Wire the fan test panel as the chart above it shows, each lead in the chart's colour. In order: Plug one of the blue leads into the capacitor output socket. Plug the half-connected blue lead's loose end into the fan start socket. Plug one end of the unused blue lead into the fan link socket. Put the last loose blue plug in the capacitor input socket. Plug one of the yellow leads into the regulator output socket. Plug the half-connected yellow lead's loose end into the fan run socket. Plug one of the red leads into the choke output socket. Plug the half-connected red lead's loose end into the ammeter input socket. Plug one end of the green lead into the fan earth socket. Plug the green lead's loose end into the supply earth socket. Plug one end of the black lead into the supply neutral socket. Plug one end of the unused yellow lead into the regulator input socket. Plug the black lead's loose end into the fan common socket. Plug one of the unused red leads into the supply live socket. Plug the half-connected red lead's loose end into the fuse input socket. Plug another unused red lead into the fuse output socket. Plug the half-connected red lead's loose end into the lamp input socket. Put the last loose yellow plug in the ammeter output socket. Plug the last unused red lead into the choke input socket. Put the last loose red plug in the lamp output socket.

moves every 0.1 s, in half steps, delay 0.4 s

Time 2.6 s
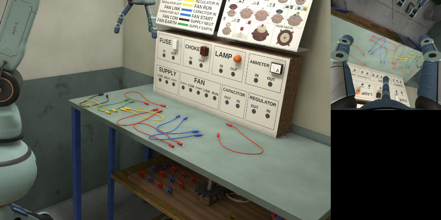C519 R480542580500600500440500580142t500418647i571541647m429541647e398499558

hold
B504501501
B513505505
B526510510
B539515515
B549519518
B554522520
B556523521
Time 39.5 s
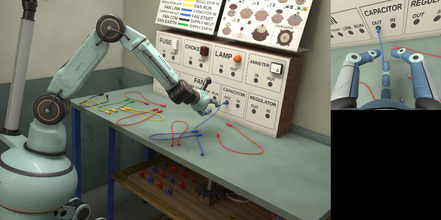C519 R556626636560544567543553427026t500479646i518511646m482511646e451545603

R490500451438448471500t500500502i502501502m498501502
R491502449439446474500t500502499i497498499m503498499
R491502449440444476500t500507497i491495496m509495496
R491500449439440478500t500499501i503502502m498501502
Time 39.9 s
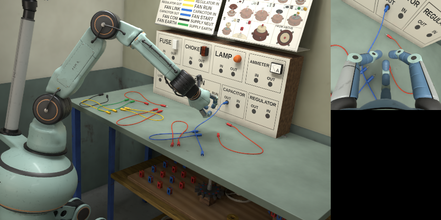C519 R553625624552561560575501434018t500482645i514508645m486508645e447542601

R493502448440438483500m495503503
R495504449442438486500
R496506447444434492500
R494508446444434496500
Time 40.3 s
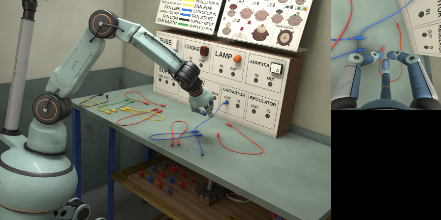C519 R550626612542577548591463479006t500487643i508505643m492505643e446541599

R498510444447434500500
R498510444449434505500
R499516440448432511500
R505524438448434517500
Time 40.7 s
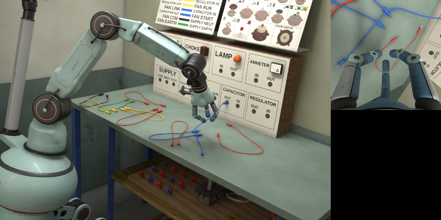C519 R549627600531590530582459541019t500482647i516509647m485509646e448542598

R507538442451436524500
R510552454458442529500
R507552470470458526500
R499544484483478517500
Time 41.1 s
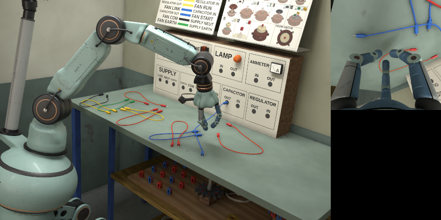C519 R548630587517598506549487586020t500482647i516509647m485509646e453546597

R494528493493490510500
R496512498
hold
hold
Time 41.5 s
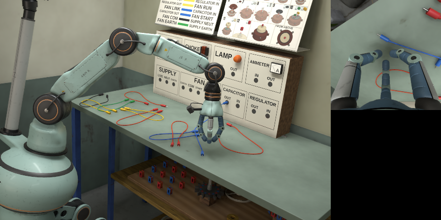C519 R549640577500598482513517598020t500482647i516509647m485509646e464555597

R498500499
R486510491
R474518485
R475520486498502499500
R485518491
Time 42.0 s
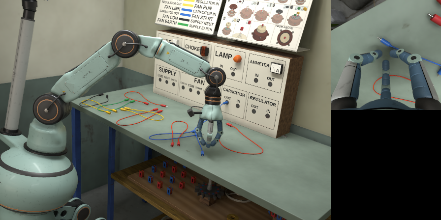C519 R548643576498598481510519598020t500482647i516509647m485509646e466557598

R493518497
R498514499
R498510499
R500506500
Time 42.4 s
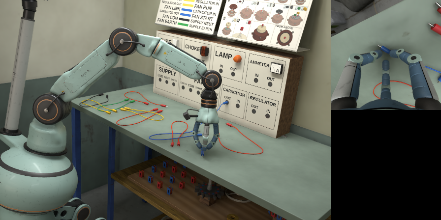C519 R544646574498598480511520597020t500482647i516509647m485509646e464555597

R500504500
hold
hold
R501502498
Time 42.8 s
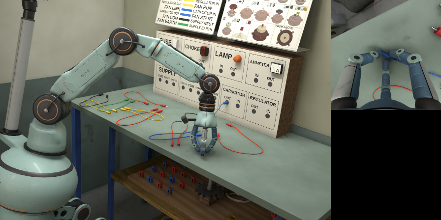C519 R543649573498598480511520597020t500482647i516509647m485509646e464555597

R499502497
R500504496
R500504496
R500504496
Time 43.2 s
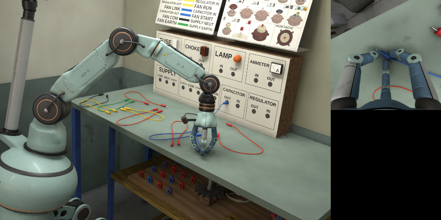C519 R543649573498598480511520597020t500482646i516509647m485509646e464555597

R499504497t500499501
R499506497
hold
hold
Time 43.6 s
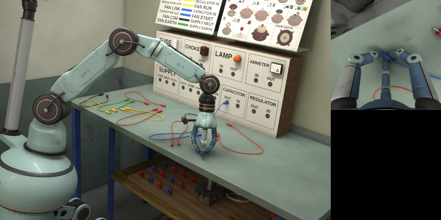C519 R543649573498598480511520597020t500482646i516509647m485509646e464555597

hold
R500506500496500500500t500499500i495497499m504498500
R501506498492500503500i495497500
R501506498495500502500t500499500m504498500
R499506497i496497500m504497500
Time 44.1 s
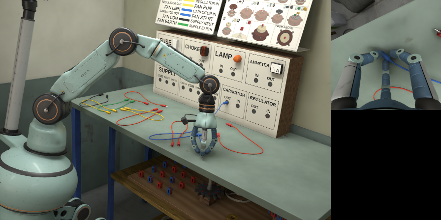C519 R543649572498598480511520597019t500483646i516509647m485509646e464555597

Rt500502500i496498498m504498498
Rt500505499i493496496m507496496
R501502498t500506498i493496495m508496495
R500496500t500503498i494497496m506497496
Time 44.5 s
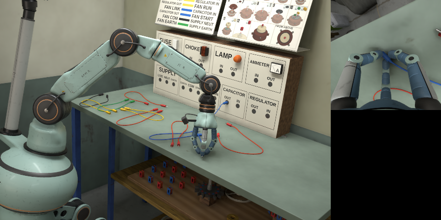C519 R543649572497597476511524596014t500483646i512507647m488507647e465556598

R500488500i493497496m507497496
R500480500500500500500t500504498i492497496
R500476500i491497496m509497496
R500476500t500504499i490496495m510496495
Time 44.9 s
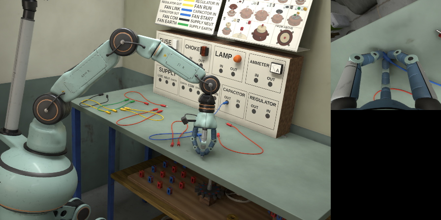C519 R543649572497597476511524596012t500484646i511506646m488506646e465556598

R500484500i489496494m511496494
Rt500505498i488495494m512496494
Ri487495493m513495493
Rt500506497i486494492m514495492
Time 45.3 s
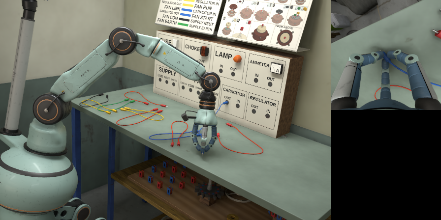C519 R543646572497597476511524596010t500486644i511505646m489505646e464555598

R500496500i486495492
R500482500496494500500
R499462502488486501500t500505498
R499438506478470501500m514496493
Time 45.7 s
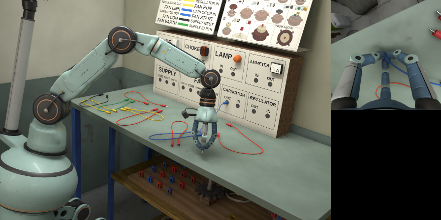C519 R543644572497597476511524596008t500487644i511505645m489505645e463554598

R498420510470452499500i486496493
R492416521463438494500t500504498
R487424532457430489500
R484440548455422483500
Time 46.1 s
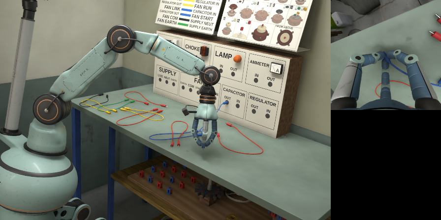C519 R543640572498596472506528596008t500488644i511505645m489505645e461553599

R481456564457416480500m514496493
R480474577462416478500
R480488581465416477500i485496492m515496492
R481500579470426479500
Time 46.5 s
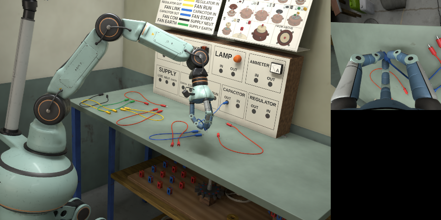C519 R542623575519585451470552580008t500488644i511505646m489505645e447543605

R480506581475434482500
R477508591477440483500
R477508602475444484500
R477508611475450488500m515497492
